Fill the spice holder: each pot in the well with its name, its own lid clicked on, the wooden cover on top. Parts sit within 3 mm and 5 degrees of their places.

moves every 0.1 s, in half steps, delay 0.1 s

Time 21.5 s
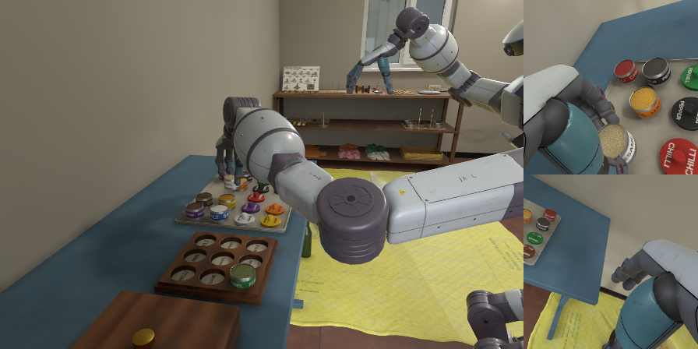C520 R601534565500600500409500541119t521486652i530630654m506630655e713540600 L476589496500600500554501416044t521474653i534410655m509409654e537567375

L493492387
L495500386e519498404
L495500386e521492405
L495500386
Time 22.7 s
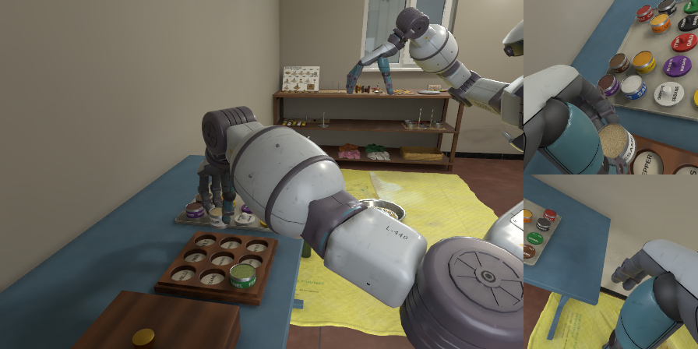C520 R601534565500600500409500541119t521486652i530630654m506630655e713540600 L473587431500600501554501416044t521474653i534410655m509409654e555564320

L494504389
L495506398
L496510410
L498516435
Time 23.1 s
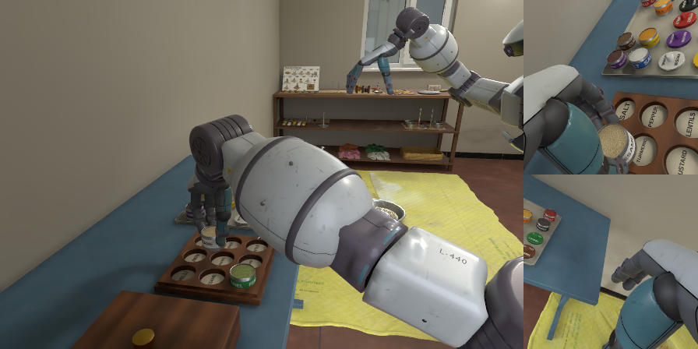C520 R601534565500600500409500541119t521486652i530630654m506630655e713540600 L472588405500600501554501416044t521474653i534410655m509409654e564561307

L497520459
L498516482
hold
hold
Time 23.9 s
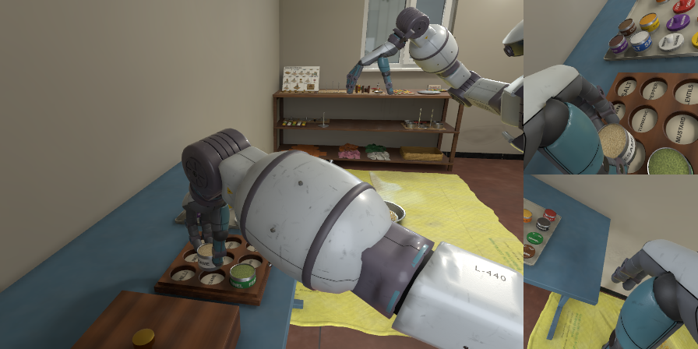C520 R601534565500600500409500541119t521486652i530630654m506630655e713540600 L472591396500600501554500416044t521474653i534410655m509409654e569560302

L502538499
L500538500
L500534500
L500528500
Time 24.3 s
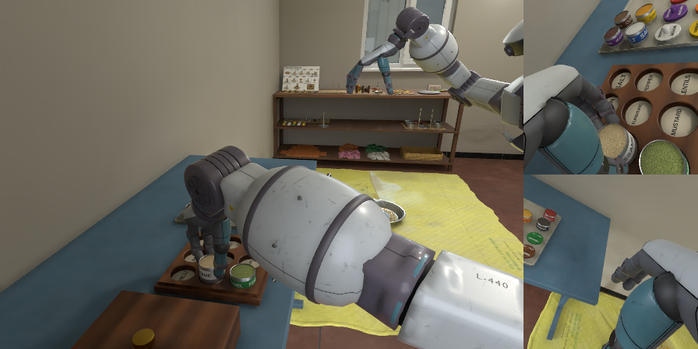C520 R601534565500600500409500541119t521486652i530630654m506630655e713540600 L472598395500600500554500416044t521474653i534410655m509409654e570561301

hold
L500504500
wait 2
L500500500t500492499i500504499m500504499
Lt500499500i500501500m500501500
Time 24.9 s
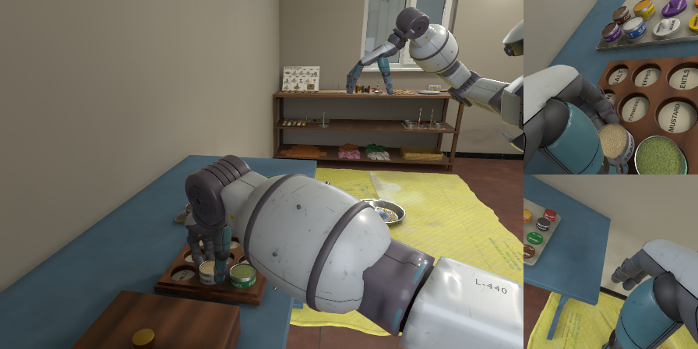C520 R601534565500600500409500541119t521486652i530630654m506630655e713540600 L472602395500600500554500416044t521474653i534410655m509409654e570562301

Lt500501500i500499500m500499500
hold
Lt500501500i500499500m500499500
Li500499500m500499500
Lt500504500i500496500m500496500
hold
Lm500498500
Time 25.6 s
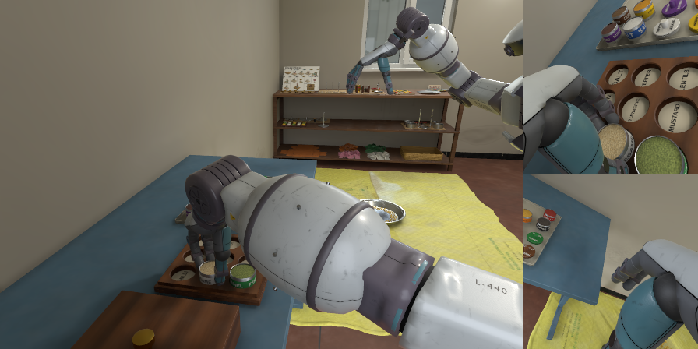C520 R601534565500600500409500541119t521486652i530630654m506630655e713540600 L472602395500600500554500416050t521477653i534407655m509407654e570562301

hold
L501490502t500502500i500498500m500498500
L501472502
L499458517
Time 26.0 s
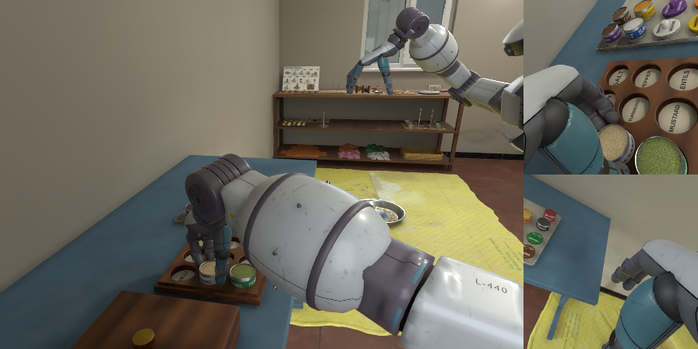C520 R601534565500600500409500541119t521486652i530630654m506630655e713540600 L472600396500600501554500416056t521480653i534403655m509404654e570562301

L498454542
L498464573
L497480598
L495494613e448516570
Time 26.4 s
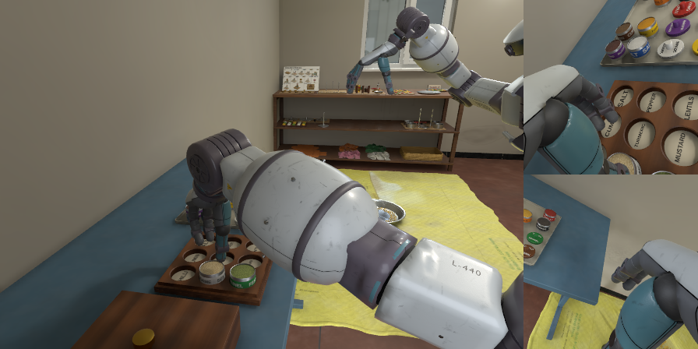C520 R601534565500600500409500541119t521486652i530630654m506630655e713540600 L472592406500600501554501416058t521481653i534403655m509402654e566562306

L496500618e448514574
L496500615e452514577
L499500615e454516580
L498500614e456512583
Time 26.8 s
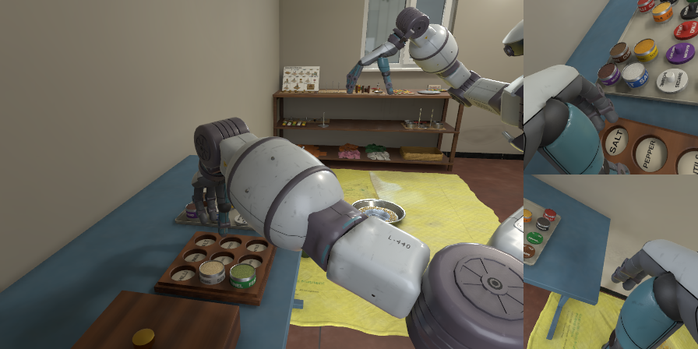C520 R601534565500600500409500541119t521486652i530630654m506630655e713540600 L471592429501600500554500416058t521481653i534403655m509402654e555565321

L496500615e459510587
L494500616e461508590
L496500615e464506591
L498502614
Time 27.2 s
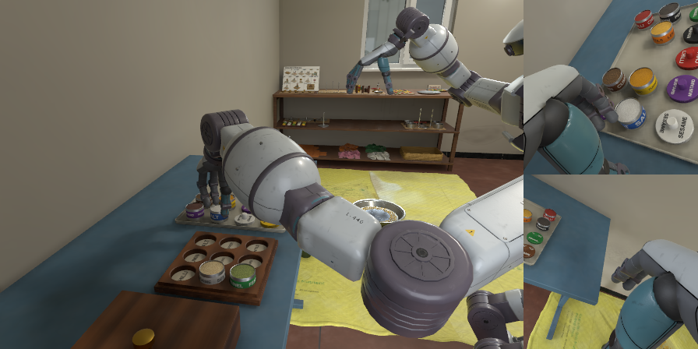C520 R601534565500600500409500541119t521486652i530630654m506630655e713540600 L469592453501600500554500416058t521481653i534403655m509402654e546567338

L496498615
L497500616
L497500616
L498502614e481490599
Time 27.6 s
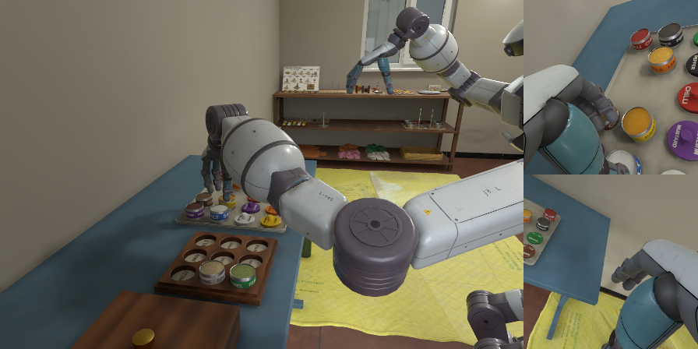C520 R601534565500600501409500541119t521486652i530630654m506630655e713540600 L469592476501600500554500416058t521481653i534403655m509402654e540568358

L496502615
L496498615
L496500615
L496500615
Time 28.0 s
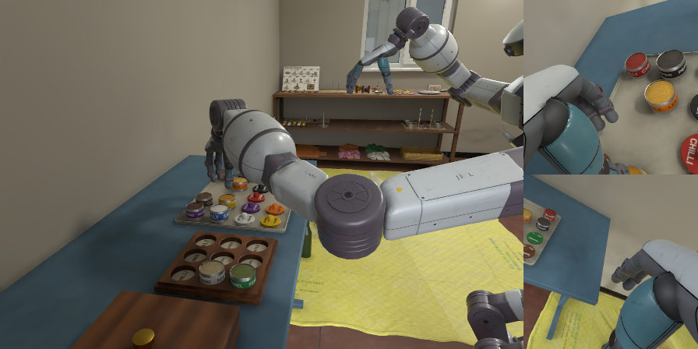C520 R601534565500600501409500541119t521486652i530630654m506630655e713540600 L468592499501600500554500416058t521481653i534403655m509402654e536566379

L496502615
L496500615e509474613
L496500615e515468614
L496504610499498503500
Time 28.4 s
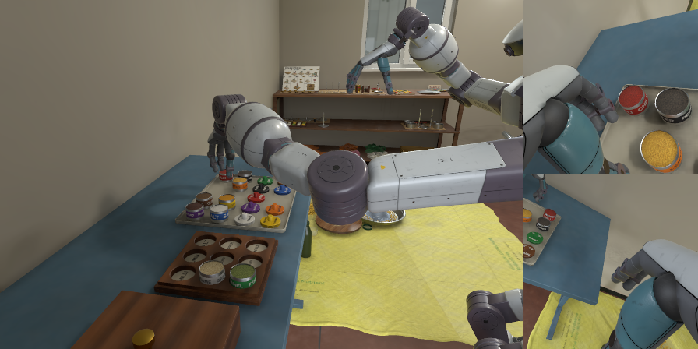C520 R601534565500600500409500541119t521486652i530630654m506630655e713540600 L467592523501600500554499416058t521481653i534403655m509402654e537563403

L497508602
L497512583
L497514557
L496514531
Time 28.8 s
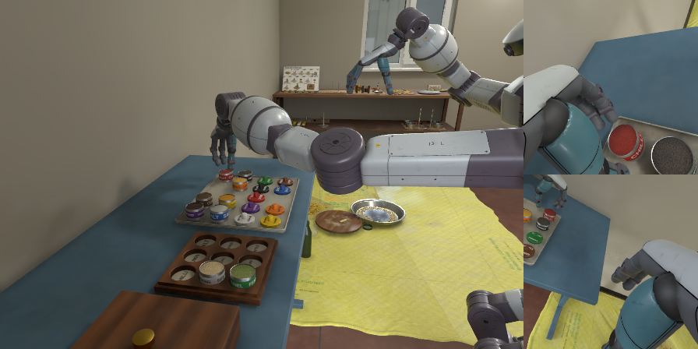C520 R601534565500600500409500541119t521486652i530630654m506630655e713540600 L466594542501600499554499416058t521481653i534403655m509402654e542557426

hold
L498502501
hold
hold
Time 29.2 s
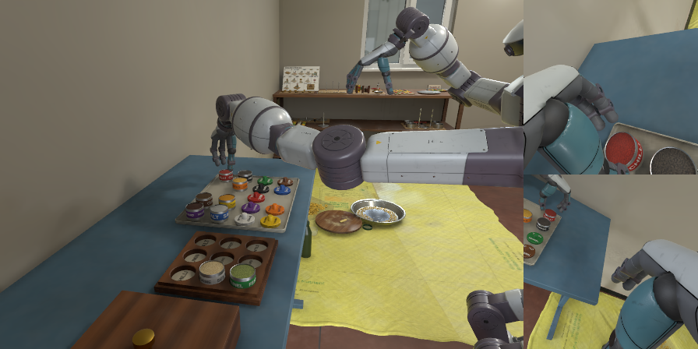C520 R601534565500600500409500541119t521486652i530630654m506630655e713540600 L466595545500600499554500416058t521481653i534403655m509402654e544556431

L500516500
L499532498
L499542498
L497536499
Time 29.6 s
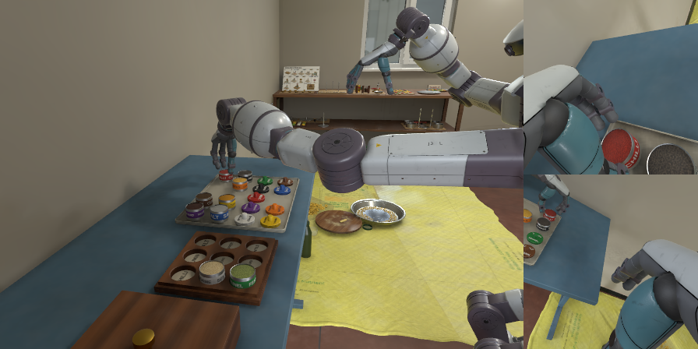C520 R601534565500600500409500541119t521486652i530630654m506630655e713540600 L466599544500600499554500416058t521481653i534403655m509402654e544558431

L500522500
hold
hold
Lt500498500i500502500m500502500
